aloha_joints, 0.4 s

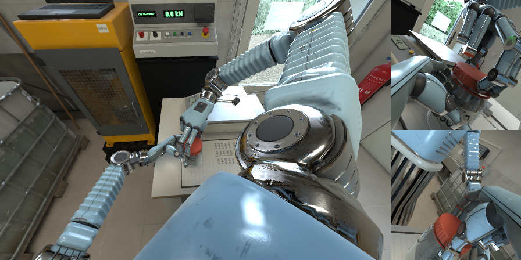R joints 55 99 -91 102 164 -68 -125, 280 -285 147, -5 20 -98, -14 97 20, 75, tips 16 45 128, 26 136 128, 7 137 127, -10 64 58, -22 63 51. L joints 43 0 -56 55 121 -61 -27, 284 -276 89, -91 -24 -34, -22 97 -9, 79, tips 14 -40 128, 24 -136 129, 6 -134 128, -12 -131 123, -28 -134 107. Torso joints 498. Camera 74 -60 583, 42 -49 -76, -76 -65 0
[0.753, 0.002, -0.974, 0.966, 2.109, -1.064, -0.466, 0.73, 0.014, -0.040, 0.128, 0.024, -0.136, 0.129, 0.006, -0.134, 0.128, -0.012, -0.131, 0.123, -0.028, -0.134, 0.107, 0.956, 1.723, -1.594, 1.781, 2.858, -1.181, -2.181, 0.69, 0.016, 0.045, 0.128, 0.026, 0.136, 0.128, 0.007, 0.137, 0.127, -0.010, 0.064, 0.058, -0.022, 0.063, 0.051, 0.498]

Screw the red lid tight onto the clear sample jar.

[0.753, 0.005, -0.976, 0.977, 2.107, -1.057, -0.458, 0.59, 0.016, -0.055, 0.129, 0.023, -0.118, 0.129, 0.005, -0.126, 0.128, -0.011, -0.128, 0.123, -0.028, -0.134, 0.107, 0.236, 1.763, -0.851, 1.849, 2.869, -1.065, -2.075, 0.55, 0.017, 0.062, 0.128, 0.025, 0.119, 0.128, 0.007, 0.122, 0.126, -0.010, 0.064, 0.058, -0.022, 0.063, 0.050, 0.498]
